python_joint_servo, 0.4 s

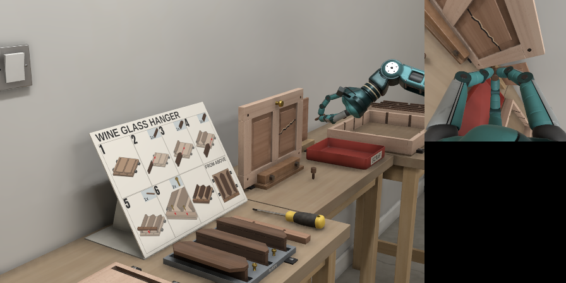R joints -68 -11 116 33 -69 44, 197 408 177, 40 78 -48, 88 -18 44, 9, tips 0 -12 152, 10 6 152, -12 7 152. Torso joints 811. Base. Camera -1587 497 574, 95 14 -26, 15 -99 -1
arm.servo_j([-1.183, -0.186, 2.026, 0.583, -1.197, 0.763])
arm.gripper.move(0.009)
arm.move_thumb(0.000, -0.012, 0.152)
arm.move_index(0.010, 0.006, 0.152)
arm.move_middle(-0.012, 0.007, 0.152)
torso.move(0.811)
base.move(0.000, 0.000, 0.000)

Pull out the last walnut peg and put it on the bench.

arm.servo_j([-1.186, -0.035, 1.942, 0.560, -1.524, 0.991])
arm.gripper.move(0.014)
arm.move_thumb(0.000, 0.010, 0.139)
arm.move_index(-0.016, -0.008, 0.133)
arm.move_middle(0.016, -0.010, 0.131)
